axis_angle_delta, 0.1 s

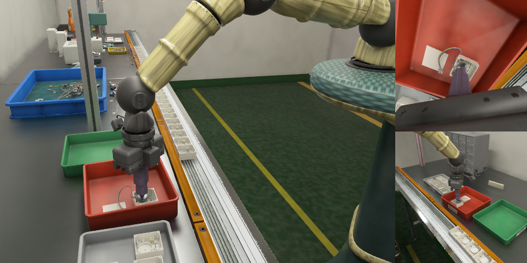R 445 500 46, 0 0 -100, -5 -100 0, 0. Camera 35 962 476, 45 -78 -42, -86 -51 2

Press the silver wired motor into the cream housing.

position: 0.0 0.0 -0.2; gripper: 0.0
